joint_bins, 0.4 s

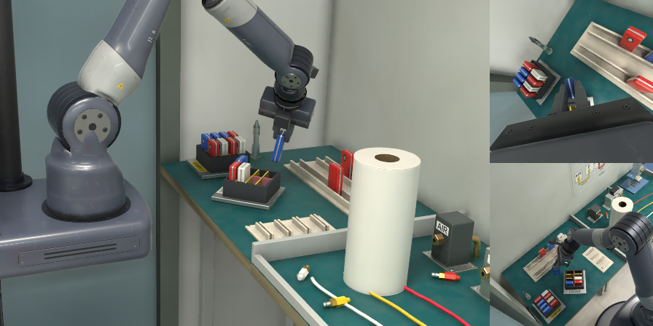R joints -2 37 95 49 46 97, 528 137 124, 19 54 -82, 80 -57 -20, 15. Torso joints 468. Base. Camera -234 -1405 677, 38 86 -34, 92 -39 3

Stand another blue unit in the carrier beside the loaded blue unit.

140 105 171 147 118 115 25 128 128 128 128
